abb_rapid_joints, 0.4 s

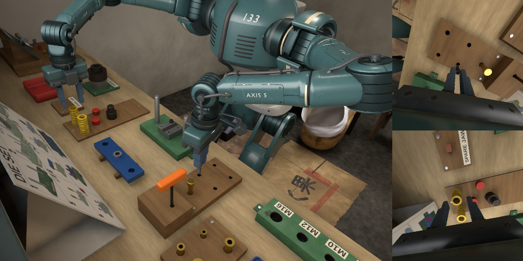R joints 101 37 -110 78 -78 79 -53, 551 -234 89, 0 0 -100, -100 -1 0, 42. L joints 106 47 -115 116 94 -73 -9, 405 188 69, 0 0 -100, 97 26 0, 12. Torso joints 351. Base. Camera 796 547 573, -57 -55 -61, -74 67 7
T_ROB_R: MoveAbsJ [101.4,37.0,-110.4,77.6,-78.0,78.8,-52.7], vmax, fine, tool0;
T_ROB_R: g_MoveTo 41.7;
T_ROB_L: MoveAbsJ [106.4,46.9,-115.5,115.9,94.4,-73.2,-9.0], vmax, fine, tool0;
T_ROB_L: g_MoveTo 11.7;
Set_torso [351.2];
Set_base [0.0,0.0,0.0];

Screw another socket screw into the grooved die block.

T_ROB_L: MoveAbsJ [112.8,36.7,-111.6,115.2,103.7,-76.2,35.1], vmax, fine, tool0;
T_ROB_L: g_MoveTo 0.0;
Set_base [-0.1,-0.1,0.0];
